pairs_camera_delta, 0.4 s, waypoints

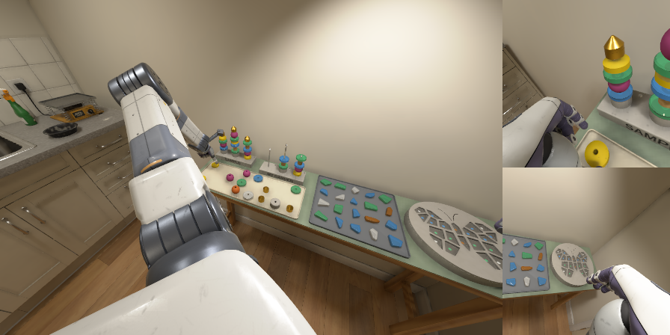R 365 54 224, 0 77 64, 89 -29 35, 96, tips 15 -12 123, 21 106 124, 4 106 125, -13 107 122, -28 104 102. L -205 -50 910, 28 62 73, 52 55 -66, 37, tips 15 -11 124, 15 -83 126, 6 -43 74, -10 -40 66, -22 -39 59. Base. Head 63 40. Camera 608, 0 -77 -64

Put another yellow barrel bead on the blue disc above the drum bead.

R: position x=+0 y=+0 z=+0 | L: position x=+1 y=+8 z=+7 rotation rx=+0.2 ry=-0.2 rz=-0.3 grip=-4 thumb thumb_x=+0 thumb_y=-3 thumb_z=+0 index index_x=+0 index_y=+2 index_z=+0 middle middle_x=+0 middle_y=+0 middle_z=+0 ring ring_x=+0 ring_y=+0 ring_z=+0 little little_x=+0 little_y=+0 little_z=+0 | base forward=+0 left=+0 turn_left=+0.0 | head pan=-0.1 tilt=+0.0
